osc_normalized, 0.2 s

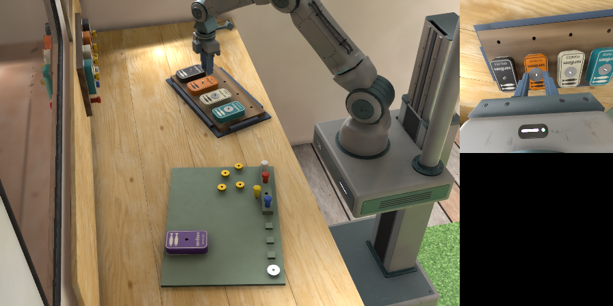R 457 -452 105, 0 0 -100, -28 96 0, 29. Base. Camera 767 1180 1174, -17 -73 -66, -97 24 -1

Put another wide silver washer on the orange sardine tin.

[0.021, 0.007, -0.017, 0.000, 0.000, 0.000, 0.50, 0.000, 0.000, 0.000]
